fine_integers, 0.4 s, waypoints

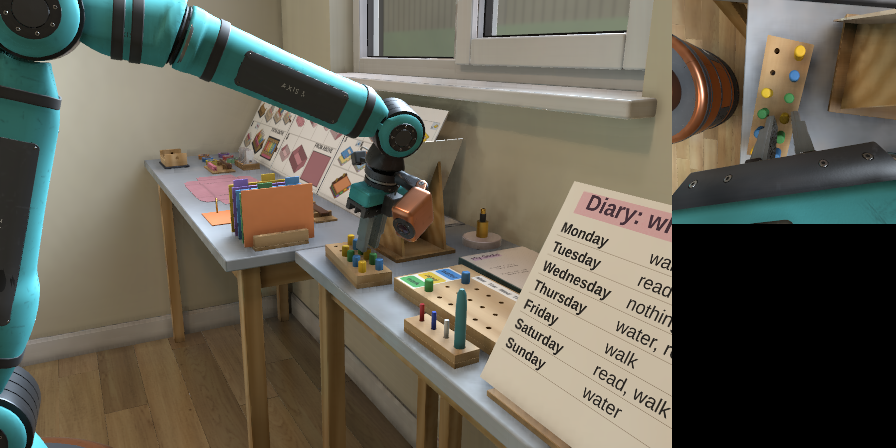R 692 -154 59, -2 28 -96, 100 8 0, 20. Camera -9 -943 404, 60 75 -28, 78 -62 -2
69158,-15354,5877,-19830,-21466,-2793,2047

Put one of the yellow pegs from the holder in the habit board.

69191,-15352,4444,-19836,-21469,-2799,2047
